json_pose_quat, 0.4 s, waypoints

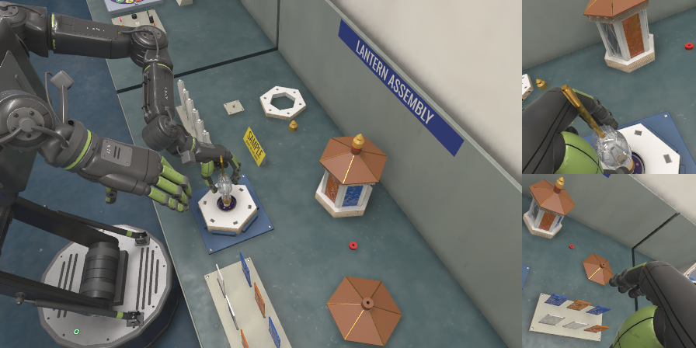R 399 -286 1202, 0 0 -100, 100 0 0, 96, tips 15 -12 123, 21 106 124, 4 106 125, -13 107 122, -28 104 102. L 510 -55 900, 14 -28 -95, -90 -44 0, 42, tips 15 -18 125, 24 -75 126, 6 -75 125, -10 -40 66, -21 -39 60. Base. Camera 547 -664 1731, 6 60 -80, 100 -10 0
{"right": {"position": [0.399, -0.286, 1.202], "rotation": [0.001, -0.707, -0.707, 0.000], "gripper": 0.096, "thumb": [0.015, -0.012, 0.123], "index": [0.021, 0.106, 0.124], "middle": [0.004, 0.106, 0.125], "ring": [-0.013, 0.107, 0.122], "little": [-0.028, 0.104, 0.102]}, "left": {"position": [0.510, -0.055, 0.900], "rotation": [0.082, 0.838, -0.522, 0.134], "gripper": 0.042, "thumb": [0.015, -0.018, 0.125], "index": [0.024, -0.075, 0.126], "middle": [0.006, -0.075, 0.125], "ring": [-0.010, -0.040, 0.066], "little": [-0.021, -0.039, 0.060]}, "base": [0.000, 0.000, 0.000]}

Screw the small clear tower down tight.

{"right": {"position": [0.399, -0.286, 1.201]}, "left": {"position": [0.510, -0.056, 0.899], "rotation": [0.022, 0.975, -0.135, 0.174], "gripper": 0.041, "little": [-0.021, -0.039, 0.059]}}
